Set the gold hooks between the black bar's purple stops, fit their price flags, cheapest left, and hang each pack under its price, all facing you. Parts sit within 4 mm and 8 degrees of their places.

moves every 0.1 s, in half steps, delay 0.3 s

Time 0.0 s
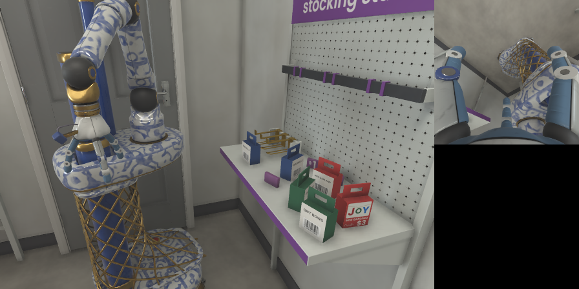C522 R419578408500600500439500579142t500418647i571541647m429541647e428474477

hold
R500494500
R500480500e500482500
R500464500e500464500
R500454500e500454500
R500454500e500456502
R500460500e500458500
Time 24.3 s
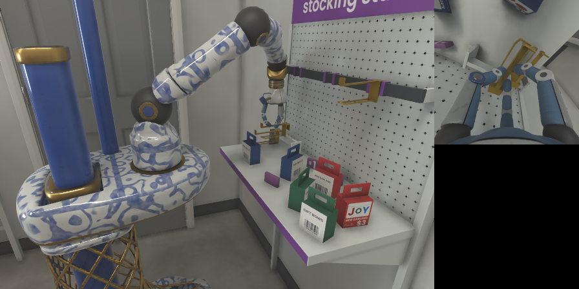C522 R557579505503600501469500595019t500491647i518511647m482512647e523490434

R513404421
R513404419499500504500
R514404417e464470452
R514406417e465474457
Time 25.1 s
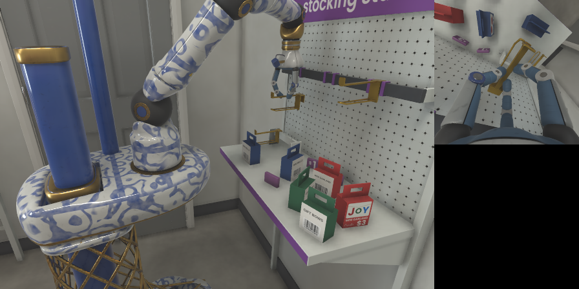C522 R562542478501600501469499595019t500491647i518511647m482512647e509475414

R525430440e501500494
R524452460
R515474481498500501500
hold
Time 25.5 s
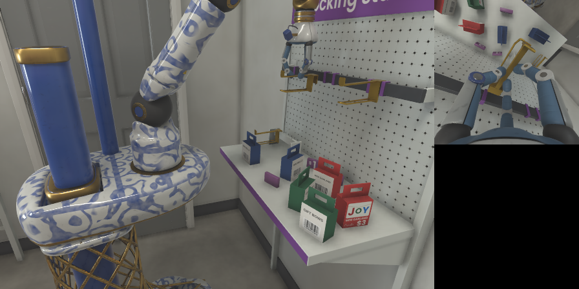C522 R566522461500600501469499595019t500491647i518511647m482512647e504472409

R500500498
hold
R504500501
R517496506499502498500
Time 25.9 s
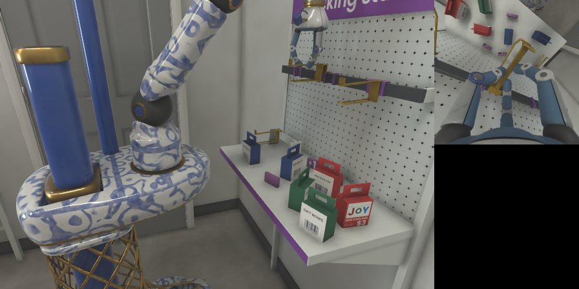C522 R569515456499600500469500595019t500491647i518511647m482512647e506473409

R533492510495502495500
R536494511
R533498510
R523500508
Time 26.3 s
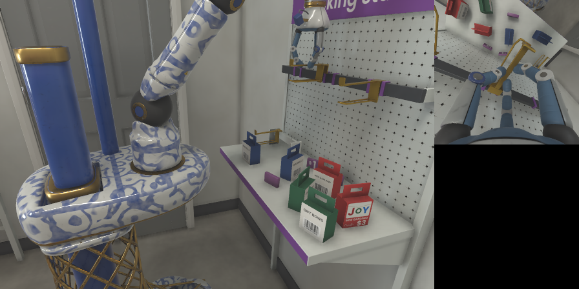C522 R570515456500600499470501595019t500491647i518511647m482512647e507473410

R515502506
hold
hold
R500500498500500498500
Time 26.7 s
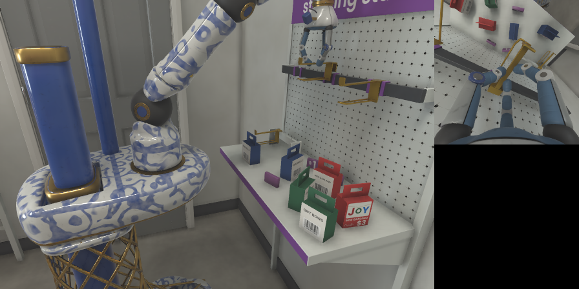C522 R577515458501600498470503595019t500491647i518511647m482512647e512477416

hold
R500498500
R500498500
R500504500
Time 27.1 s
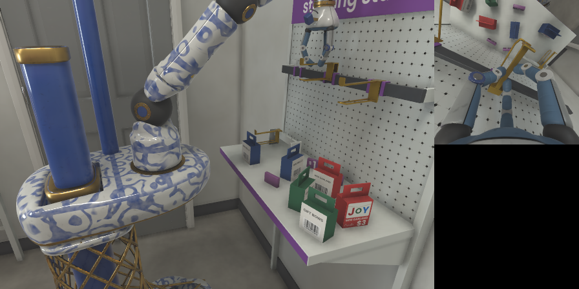C522 R578515458502600498470503595019t500491647i518511647m482512647e513478416

R500512498
R500520498
R500526500
R500528502
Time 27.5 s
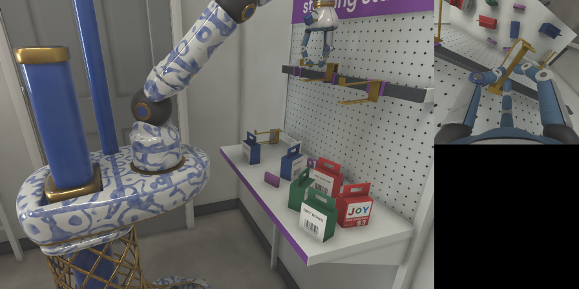C522 R578516458502600498470503595019t500491647i518511647m482512647e513477416

R500526502
R500518500
R500506500
hold
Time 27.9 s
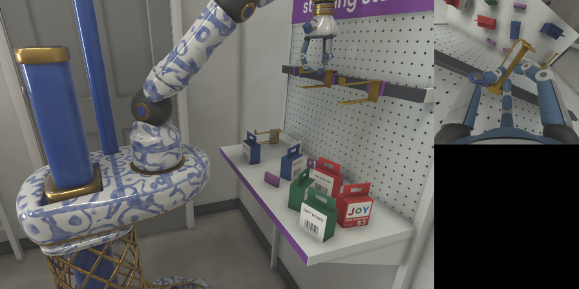C522 R578521458502600498470503595019t500491647i518511647m482512647e512477414

hold
R500500500t500497499i505503500m495503500
Rt500495499i504502499m496502499
Rt500495499i504502499m496502499
Rt500495499i505503499m495502499
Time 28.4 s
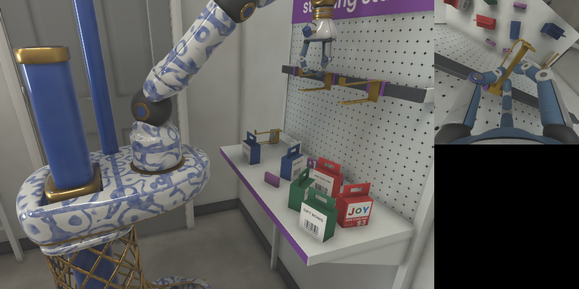C522 R578523459502600498470503595019t500491647i518511647m482511647e512477413

Rt500494499i506503501m494503501
Rt500493500
Rt500491501
Rt500491501
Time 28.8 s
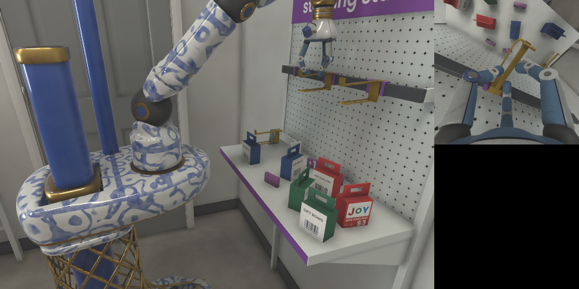C522 R578523459502600498470503595029t500485646i523514646m478514646e512477413

Ri501500500m499500500
hold
hold
hold
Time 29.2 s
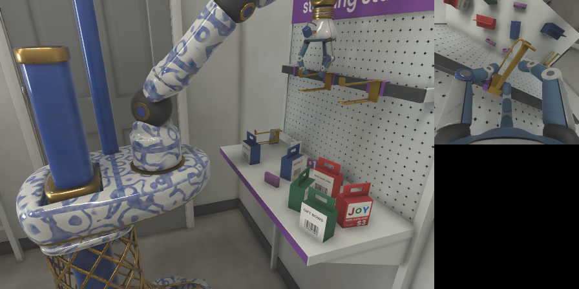C522 R578523459502600498470503595042t500475647i527516647m473516647e512477413

R500482500
R497464503
R485460519498498500500
R470470538499498498500
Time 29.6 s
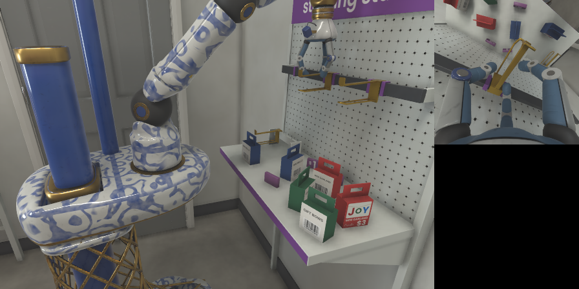C522 R578523459502600498470503595045t500472647i528516647m473516647e512477413

R460496556499496498500
R453524567500496498500e486488505
R450556570502496499500e490492500
R452576571502496499500e494496499
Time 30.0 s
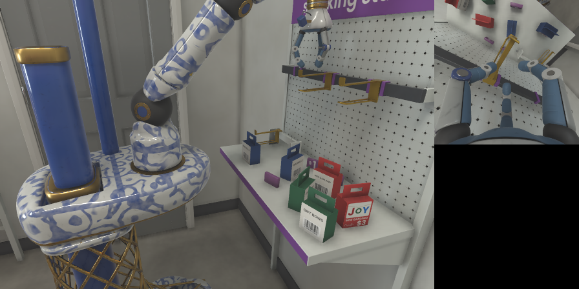C522 R574516464503600497469504595045t500472647i528516647m473516647e511476417

R457588570504496499500
R464592572
R474594574504500501500
R482594576504502501500
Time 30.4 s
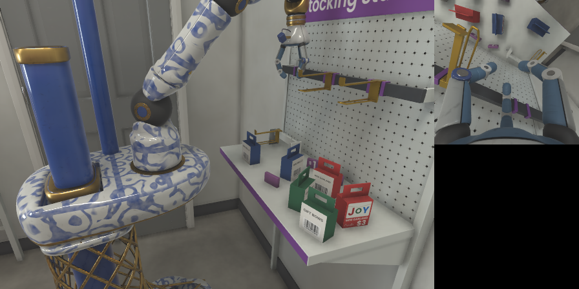C522 R564528479505600497466504594045t500472647i528516647m473516647e508474418

R486596575504502501500
R486596575504502501500e541544545
R487596573504502501500
R485598572504504501500
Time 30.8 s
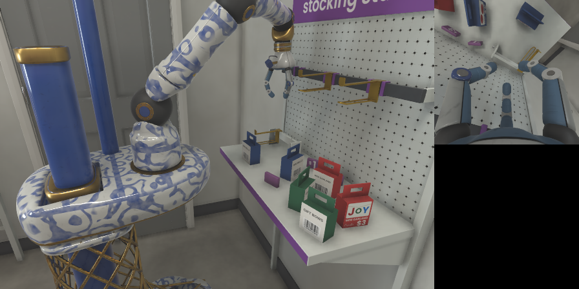C522 R558548494504600499467502594045t500472647i528516647m473516647e513477424

R484598568
R485594564502502500500
R491578547
R495558528
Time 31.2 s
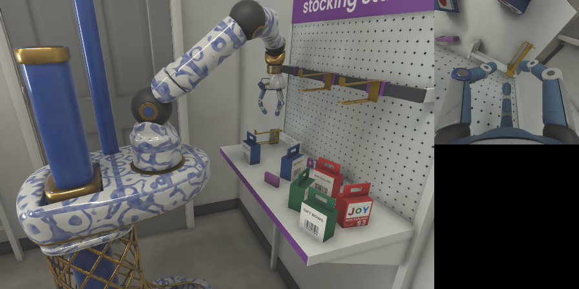C522 R555569510503600501469500595045t500472647i528516647m473516647e521487435

R498530510502502499500
R499510504
R500500500
hold
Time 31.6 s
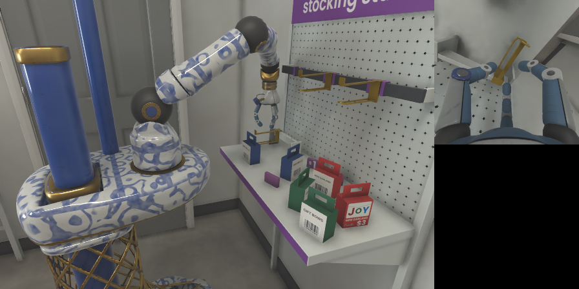C522 R553584518502600501469500595045t500472647i528516647m473516647e524495444

hold
hold
R502516499502500500500e510512494
R504530499504500501500
R504536501
